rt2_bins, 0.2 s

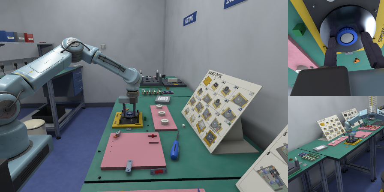R 382 -465 865, 0 0 -100, 1 100 0, 43. Base. Camera -508 -496 1219, 96 -3 -29, -3 -100 0

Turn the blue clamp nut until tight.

0 135 130 128 128 128 209 103 128 128 128
